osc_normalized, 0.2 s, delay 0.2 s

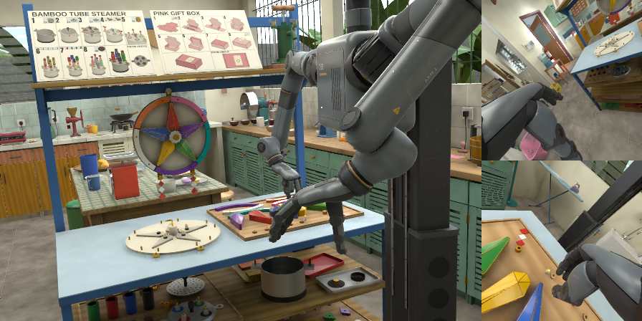R 128 -513 923, 0 0 -100, -56 83 1, 19, tips 17 29 123, 25 65 124, 6 65 124, -13 40 66. L 300 368 1083, 18 -10 -98, -86 47 -20, 96, tips 17 13 122, 29 -106 123, 6 -107 125, -18 -107 121. Base. Camera 504 1133 1381, -11 -98 -18, -99 12 -7

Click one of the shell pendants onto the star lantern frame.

[-0.251, -0.051, -0.001, -0.001, 0.008, 0.234, 0.59, 0.000, 0.000, 0.000, 0.000, 0.000, 0.000, 0.000, 0.000, 0.000, 0.000, 0.000, 0.000, 0.000, 0.000, 0.000, 0.000, 0.000, 0.000, -1.00, 0.000, 0.000, 0.000, 0.000, 0.000, 0.000, 0.000, 0.000, 0.000, 0.000, 0.000, 0.000, 0.000, 0.000, 0.000]
